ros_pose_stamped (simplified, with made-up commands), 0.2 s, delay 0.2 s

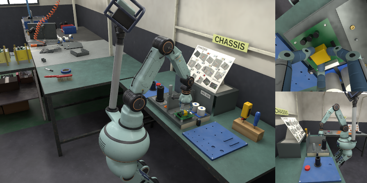R 378 5 80, 0 -3 -100, 86 51 -2, 30, tips 0 -24 146, 18 10 145, -20 12 146. Base. Camera -564 -1111 961, 40 80 -45, 90 -45 0
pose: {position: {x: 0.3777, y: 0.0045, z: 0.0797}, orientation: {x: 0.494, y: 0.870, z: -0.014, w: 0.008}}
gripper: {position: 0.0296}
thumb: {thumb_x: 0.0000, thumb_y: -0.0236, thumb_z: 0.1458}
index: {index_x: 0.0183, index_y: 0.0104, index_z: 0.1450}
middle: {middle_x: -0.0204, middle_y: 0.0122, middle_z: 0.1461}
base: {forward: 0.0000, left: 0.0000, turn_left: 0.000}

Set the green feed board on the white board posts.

pose: {position: {x: 0.3776, y: 0.0046, z: 0.0757}, orientation: {x: 0.494, y: 0.869, z: -0.014, w: 0.008}}
gripper: {position: 0.0342}
thumb: {thumb_x: 0.0000, thumb_y: -0.0271, thumb_z: 0.1459}
index: {index_x: 0.0216, index_y: 0.0116, index_z: 0.1451}
middle: {middle_x: -0.0236, middle_y: 0.0136, middle_z: 0.1462}
base: {forward: 0.0000, left: -0.0001, turn_left: 0.000}
